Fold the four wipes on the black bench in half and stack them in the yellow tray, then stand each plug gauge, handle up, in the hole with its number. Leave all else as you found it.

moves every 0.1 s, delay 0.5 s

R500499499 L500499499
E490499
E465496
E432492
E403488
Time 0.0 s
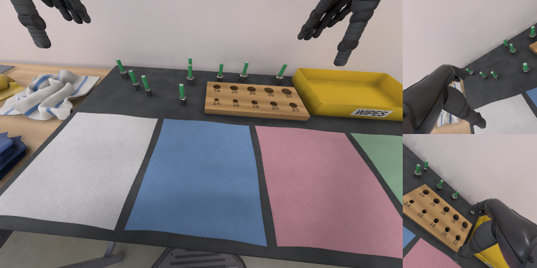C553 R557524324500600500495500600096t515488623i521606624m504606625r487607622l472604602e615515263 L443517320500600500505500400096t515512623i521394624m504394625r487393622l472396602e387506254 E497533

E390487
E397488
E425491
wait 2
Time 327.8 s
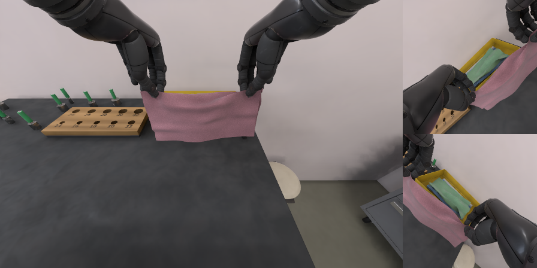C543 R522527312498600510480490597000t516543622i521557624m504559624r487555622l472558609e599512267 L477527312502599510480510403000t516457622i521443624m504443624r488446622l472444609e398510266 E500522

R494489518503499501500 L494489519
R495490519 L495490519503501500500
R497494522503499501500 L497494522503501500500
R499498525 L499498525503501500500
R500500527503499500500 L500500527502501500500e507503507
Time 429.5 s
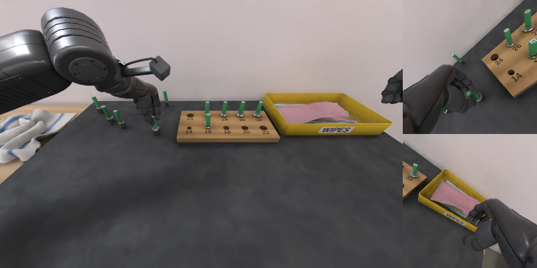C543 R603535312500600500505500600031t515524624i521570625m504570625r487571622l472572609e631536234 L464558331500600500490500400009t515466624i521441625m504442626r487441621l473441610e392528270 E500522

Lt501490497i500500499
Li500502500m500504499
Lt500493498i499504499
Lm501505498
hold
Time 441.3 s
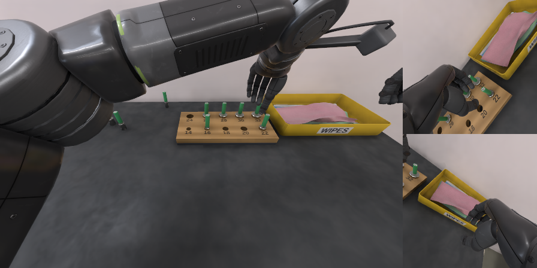C543 R603536313500600500505500600031t515524624i521570625m504570625r487571622l472572609e631536235 L537547331500600502464502407024t515473624i521434625m504434625r487433621l472432609e452515284 E500522

L451497504499495500500
L451497505499495501500
L451498505500496501500e465503492
L448499505500495500500e464502490
L446499505500495500500
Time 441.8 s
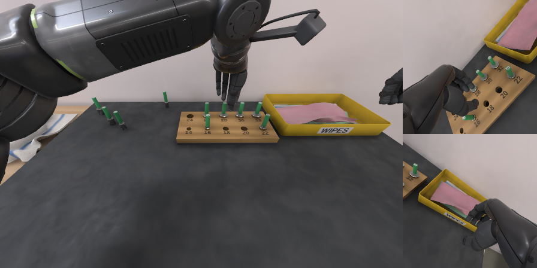C543 R603536313500600500505500600031t515524624i521570625m504570625r487571622l472572609e631536235 L518546333501600501471501404024t515473624i521434625m504434625r487433621l472432609e436514284 E500522

L445499506500495500500
L445502506500495500500
L445501507500494500500
L446500506500495500500e470508485
L445500506500495501500e472507484
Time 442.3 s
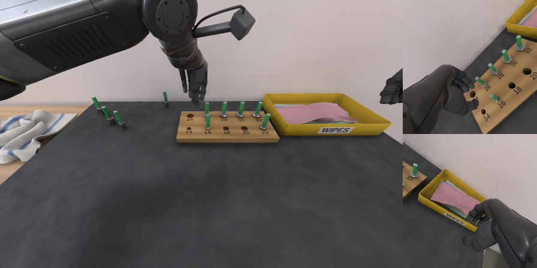C543 R603536313500600500505500600031t515524624i521570625m504570625r487571622l472572609e631536234 L492545336501600500480501402024t515473624i521434625m504434625r487433621l472432609e413516279 E500522

L445500505500495500500e473507483
L445500506500494500500
L447500506500495500500
L453502505500496501500
L459503504500497500500
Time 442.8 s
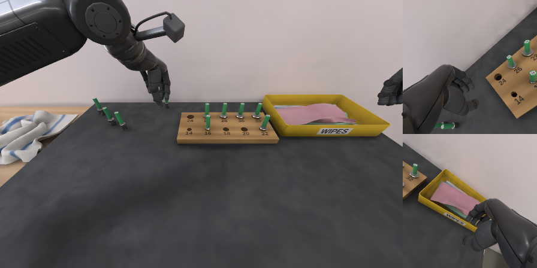C543 R603536313500600500505500600031t515524624i521570625m504570625r487571622l472572609e631536235 L466546340501600501489501401024t515473624i521434625m504434625r487433621l472432609e397521272 E500522

L463503504500498500500
L463503504500498500500e488507489
L463503504500498500500e489505489
L465504503500498500500e490505491
L474505502e493505493
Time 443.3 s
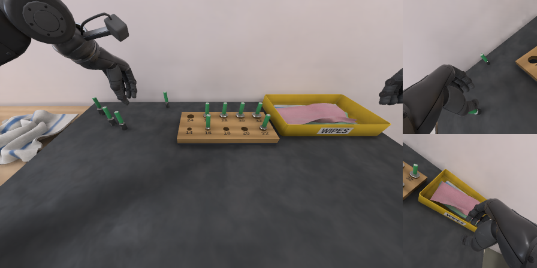C543 R603536313500600500505500600031t515524624i521570625m504570625r487571622l472572609e632536235 L443547343501600500496500400024t515473624i521434625m504434625r487433621l472432609e388525266 E500522

L485507501
L493508500
L495508500
L496508500
L498508499
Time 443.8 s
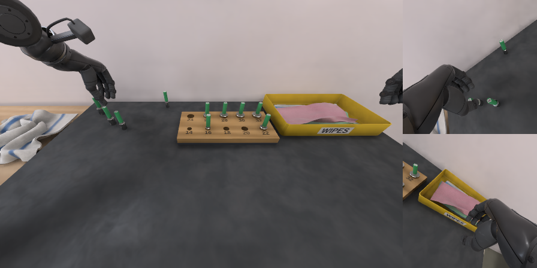C543 R603536312500600500505500600031t515524624i521570625m504570625r487571622l472572609e632536235 L425548345501600500500500400024t515473624i521434625m504434625r487433621l472432609e381528260 E500522

L499509499
L500509499
L499509499
L500508499
L500507499
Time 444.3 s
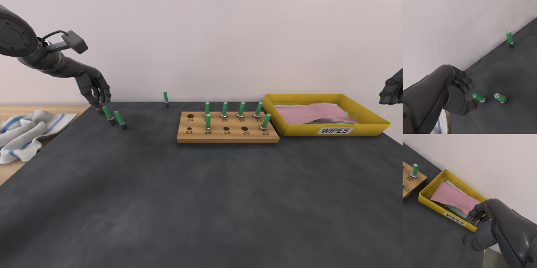C543 R603536313500600500505500600031t515524624i521570625m504570625r487571622l472572609e632536235 L420553346501600500500500400024t515473624i521434625m504434625r487433621l472432609e379530258 E500522

L500505499
hold
hold
L500499499
hold
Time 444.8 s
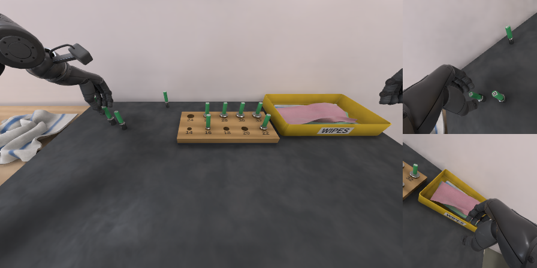C543 R603536313500600500505500600031t515524624i521570625m504570625r487571622l472572609e632536235 L420558346501600500500500400024t515473624i521434625m504434625r487433621l472432609e378533258 E500522

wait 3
L501499498500499501500t499497500i500501500m500502500r500502500l500502500
Lt500494500i500503500m500505500r500504500l500504500
Ll500504500
L500499499t500495500i500503500m500505500r500504500l500504500
Lt500496500i500503500m500505500r500504500l500504500
Lt500496500i500503500m500505500r500504500l500504500
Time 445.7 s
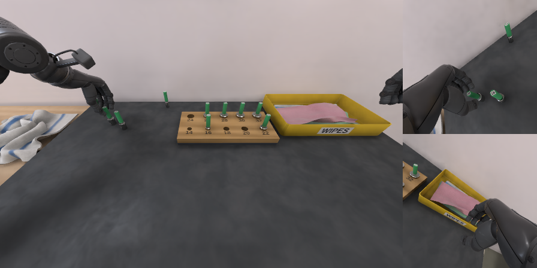C543 R603536313500600500505500600031t515524624i521570625m504570625r487571622l472572609e632536235 L420559346501600500500500400024t515473624i521434625m504434625r487433621l472432609e378533257 E500522

Lt500496500i500503500m500505500r500504500l500504500
Lt499500500i500504501m500500499r500504500l500504500
Lm500499500r500504500l500504500
Li500505500r500504500l500504500
Li500507500r500504500l501504500
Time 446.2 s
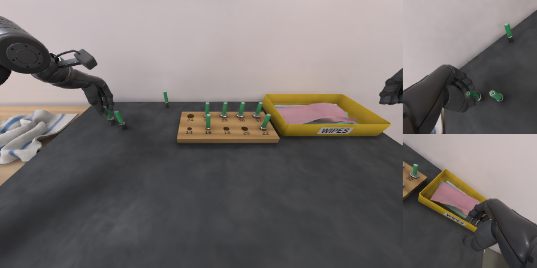C543 R603536313500600500505500600031t515524624i521570625m504570625r487571622l472572609e632536235 L421559345500600500501500400009t515465625i521439625m504442625r487440621l472439609e378533258 E500522

Lt500496499i500503499m500501499r500504500
Lt501491498i499503498m500503499
Lt501493498m500502499
Lm500503499
Lt500494498i500503498
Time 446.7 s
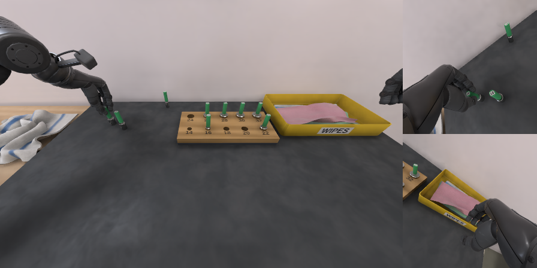C543 R603536313500600500505500600031t515524624i521570625m504570625r487571622l472572609e632536235 L421559345500600500501500400008t515465625i521444626m504441626r487445621l472445609e378533258 E500522

Lm500504498
hold
Lt500494498i500502500
hold
hold
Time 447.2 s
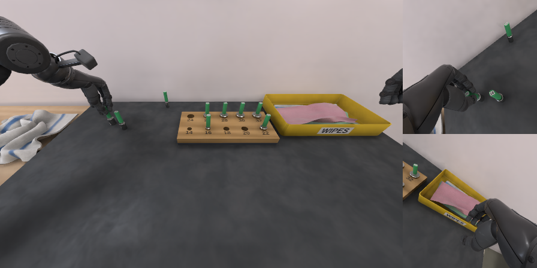C543 R603536313500600500505500600031t515524624i521570625m504570625r487571622l472572609e632536235 L421559345500600500501500400004t515463624i521446625m504441626r487449621l473447609e378533258 E500522

L500497499
L500495499
L500493499
L500492499
L499488499
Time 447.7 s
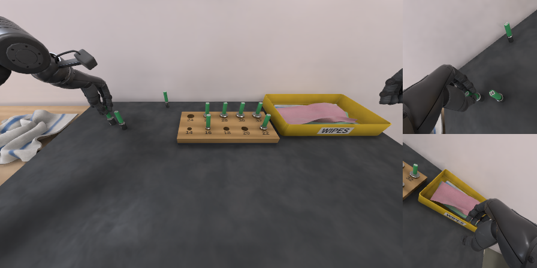C543 R603536313500600500505500600031t515524624i521570625m504570625r487571622l472572609e632536235 L421559345500600500501500400003t515462624i521447625m503441625r487449621l473447609e378533258 E500522

L499484499
L499481499t499493498m501505498
L500481499t499492498i499503499m501506498
L500481499t499491497
L500482499
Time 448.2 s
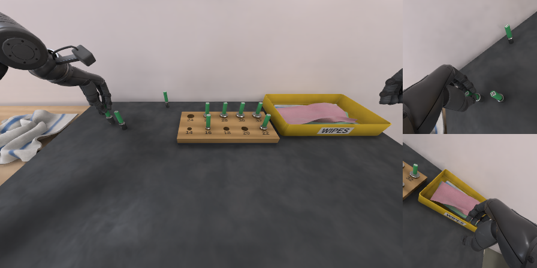C543 R603536313500600500505500600031t515524624i521570625m504570625r487571622l472572609e632536235 L421557345500600500501500400003t515462624i521447625m503441625r487449621l473447609e378532258 E500522

L500481499t500490497i500503499m500507497r500501500l500501500
L500481499e505490501
L500481499
L500482499
L500485499t499491497m501508496
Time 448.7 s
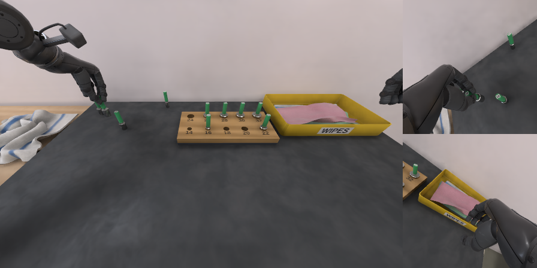C543 R603536313500600500505500600031t515524624i521570625m504570625r487571622l472572609e632536235 L421549345500600500501500400002t515462624i521448625m504441626r487449621l473447609e380529259 E500522

L499489499
L499493499
hold
hold
hold
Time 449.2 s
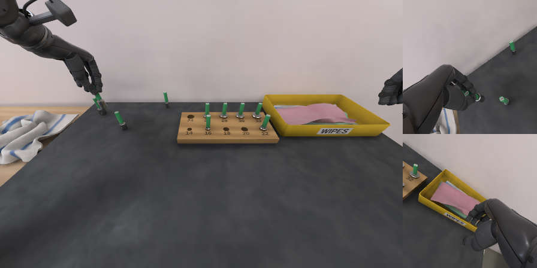C543 R603536313500600500505500600031t515524624i521570625m504570625r487571622l472572609e632536235 L421541346500600500501500400001t515461624i521448625m503441626r487450621l473448609e382526260 E500522

L504498498501501500500
L510497497
L517496496502501501500
L522495496502502501500
L524495495502502501500
L524495495502502501500
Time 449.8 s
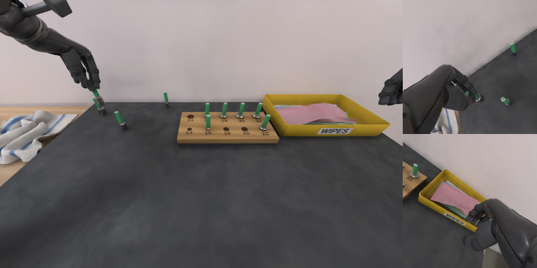C543 R603536313500600500505500600031t515524624i521570625m504570625r487571622l472572609e632536235 L421539346500600500501500400001t515461624i521448625m503441626r487450621l473448609e383524260 E500522

L524495494502502501500e508493505
L526495494502502501500e508492504
L534496493501503501500t498491497i500501500m501509496
L543497493501504501500
L548498492500505500500
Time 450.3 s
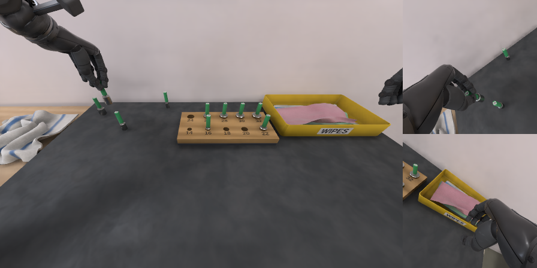C543 R603536313500600500505500600031t515524624i521570625m504570625r487571622l472572609e632536235 L430537344498600503498503400001t515461624i521448625m503441626r487450621l473448609e385523262 E500522

L550499492500505500500
L549498491500505499500e523491514
L549498491500504500500e526488513
L548497491500504500500
L549497491500505500500
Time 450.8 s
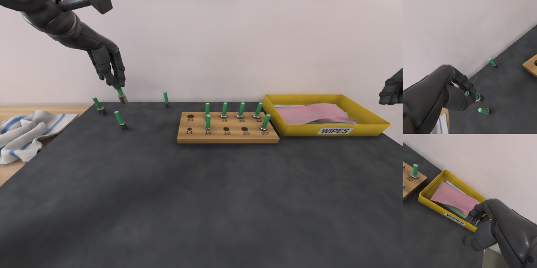C543 R603536313500600500505500600031t515524624i521570625m504570625r487571622l472572609e632536235 L444536342497600505494505400002t514461624i521448625m503441626r487450621l473448609e390520265 E500522

L549498491500505499500
L549498492500505499500
L549498492501505499500e534491511
L549498491501505500500
L548498491501504500500
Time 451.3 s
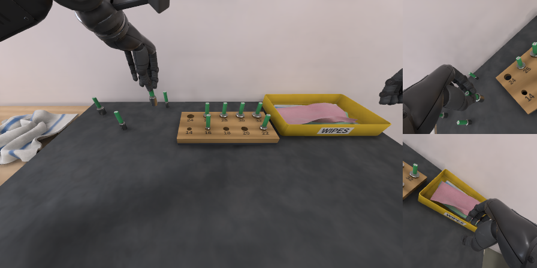C543 R603536313500600500505500600031t515524624i521570625m504570625r487571622l472572609e631536235 L470535338497600505485505401002t514461624i521448625m503441626r487450621l473448609e404514273 E500522

L548498491500504500500
L545501493500504499500
L543505493500504499500e534498506
L540508494500504499500
L539509493500504500500
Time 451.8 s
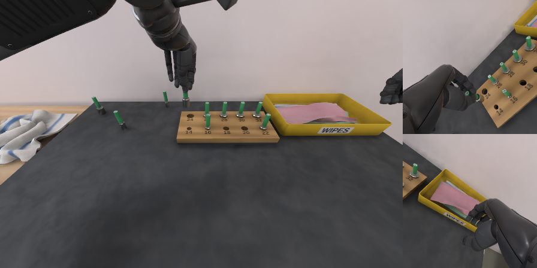C543 R603536312500600500505500600031t515524624i521570625m504570625r487571622l472572609e631536234 L492535334498600506478505403002t514461624i521448625m503441626r487450621l473448609e417510277 E500522

L536514495500504500500
L532519496501503500500
L528523498501503500500
L526523497501503499500
L519517498
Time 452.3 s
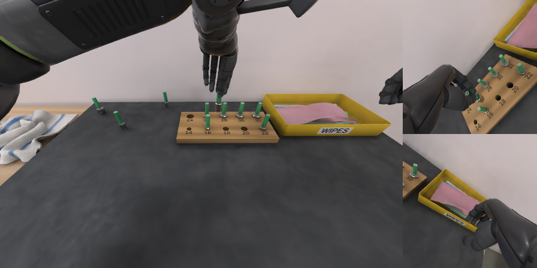C543 R603536313500600500505500600031t515524624i521570625m504570625r487571622l472572609e631536235 L516538331498600506471505404002t514461624i521448625m503441626r487450621l473448609e437510282 E500522

L510510498e510503501
L505506499500500500500
L504505498
L502503498
L500501499
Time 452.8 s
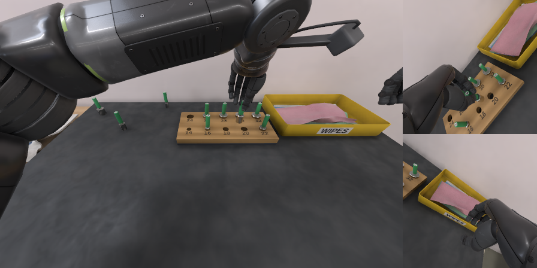C543 R603536313500600500505500600031t515524624i521570625m504570625r487571622l472572609e631536235 L530547330498600506466505406002t514461624i521448625m503441626r487450621l473448609e446514284 E500522

hold
hold
hold
L499499498
L498500498500500499500
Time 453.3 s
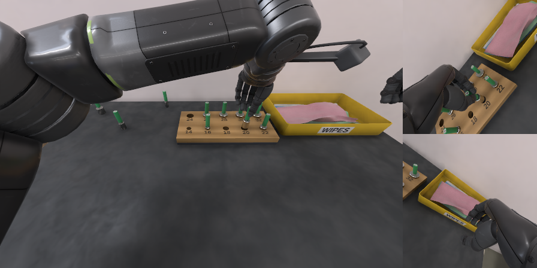C543 R603535312500600500505500600031t515524624i521570625m504570625r487571622l472572609e631536235 L534551329499600506465505406002t514461624i521448625m503441626r487450621l473448609e449514284 E500522

hold
L498500499
L499500499
L499501499
L499501499
L499501499
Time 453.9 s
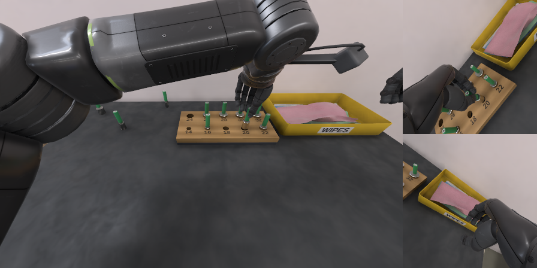C543 R603535312500600500505500600031t515524624i521570625m504570625r487571622l472572609e631536235 L534551329499600506465505406002t514461624i521448625m503441626r487450621l473448609e448515284 E500522

L499502499
L499502499
hold
hold
hold
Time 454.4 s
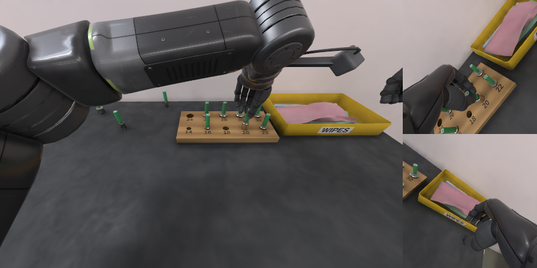C543 R603535312500600500505500600031t515524624i521570625m504570625r487571622l472572609e631536235 L534552329499600506465505406002t514461624i521448625m503441626r487450621l473448609e448515284 E500522

L499500499
L499501499
L499502499
L499503499
L499503499t497491496
L499503499
L499502499
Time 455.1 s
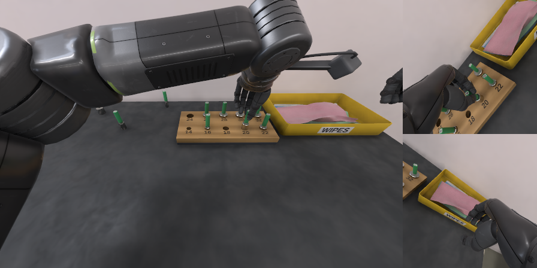C543 R603535312500600500505500600031t515524624i521570625m504570625r487571622l472572609e631536235 L534554329499600506465505406002t514461624i521448625m503441626r487450621l473448609e448516285 E500522

L499502499
hold
hold
L499499498
hold
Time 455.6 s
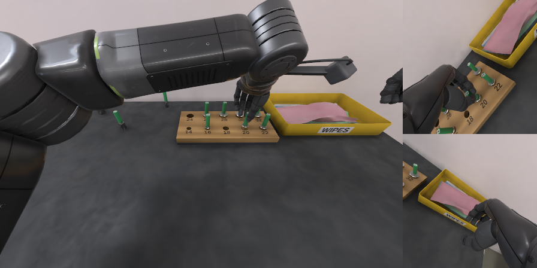C543 R603535312500600500505500600031t515524624i521570625m504570625r487571622l472572609e631536235 L534555329499600506465505406002t514462624i521448625m503441626r487450621l473448609e448517285 E500522

hold
hold
Lt499495499m501505498
Lt500501500m500501500
Li500499500m500499500r500499500l500499500
